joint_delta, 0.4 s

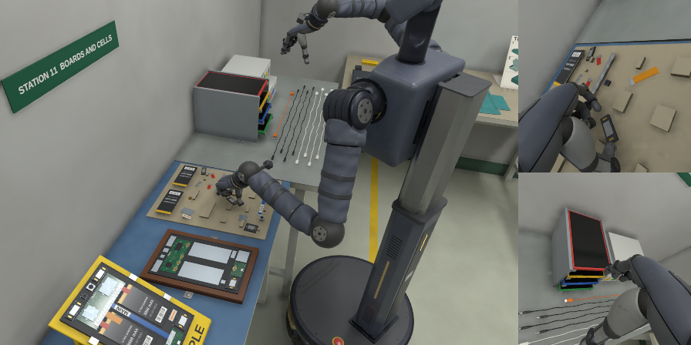R joints 109 27 -85 110 -106 93 -98, 504 -38 428, 0 0 -100, 100 0 0, 96, tips 15 -12 123, 21 106 124, 4 106 125, -13 107 122, -28 104 102. L joints -21 21 13 116 26 -60 -3, 395 347 17, 1 0 -100, -100 2 -1, 33, tips 15 -14 109, 15 -80 110, 6 -44 74, -10 -40 66, -22 -39 59. Torso joints 739. Base. Camera -428 1020 957, 57 -55 -61, -67 -74 5

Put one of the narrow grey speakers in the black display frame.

R500499500499500500499500 L499496494478498522492500t500500500i499500500m500500500r500500500l500500500
